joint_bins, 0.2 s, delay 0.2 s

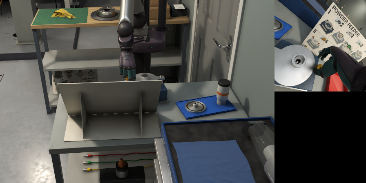R joints 8 33 9 86 6 25 -17, 664 18 129, 0 0 -100, 98 18 0, 40, tips 21 19 125, 24 74 125, 7 74 125, -10 40 66, -21 39 60. Torso joints 645. Base. Camera 2094 167 958, -84 -7 -53, -8 100 0

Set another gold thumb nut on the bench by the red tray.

128 128 128 128 128 128 128 109 127 131 128 128 128 128 128 128 128 128 128 128 128 128 128 128 128 128 128
